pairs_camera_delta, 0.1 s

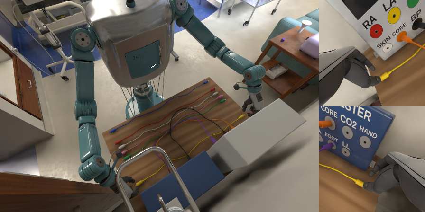R -109 349 645, 31 33 89, 52 73 -44, 10, tips 15 29 125, 15 65 126, 6 43 74. L 482 34 807, -3 54 84, -51 -73 45, 10, tips 15 -29 124, 15 -65 126, 6 -43 74. Base. Camera 1582, -3 -50 -86

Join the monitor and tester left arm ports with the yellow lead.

R: position x=+1 y=+1 z=+3 grip=-1 thumb thumb_x=+0 thumb_y=+0 thumb_z=+0 index index_x=+0 index_y=+0 index_z=+0 middle middle_x=+0 middle_y=+0 middle_z=+0 | L: position x=-1 y=+2 z=+3 rotation rx=+0.0 ry=-0.1 rz=-0.2 grip=+1 thumb thumb_x=+0 thumb_y=+0 thumb_z=+0 index index_x=+0 index_y=+1 index_z=+0 middle middle_x=+0 middle_y=+1 middle_z=+0
